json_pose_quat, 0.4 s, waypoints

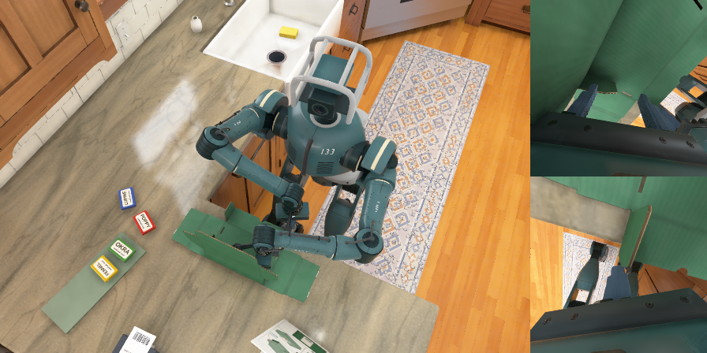R 304 39 18, -1 1 -100, 55 -83 -1, 0. L 480 40 81, -10 -5 -99, -90 -42 11, 72. Base. Camera 916 343 1402, -45 -30 -84, -53 85 -2
{"right": {"position": [0.304, 0.039, 0.018], "rotation": [0.007, -0.957, -0.290, 0.003], "gripper": 0.000}, "left": {"position": [0.480, 0.040, 0.081], "rotation": [0.048, 0.841, -0.539, -0.028], "gripper": 0.072}, "base": [0.000, 0.000, 0.000]}

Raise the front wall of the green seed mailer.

{"right": {"position": [0.310, 0.042, 0.006], "rotation": [0.002, -0.955, -0.295, 0.002]}, "left": {"position": [0.479, 0.040, 0.075], "rotation": [0.057, 0.842, -0.535, -0.037]}}
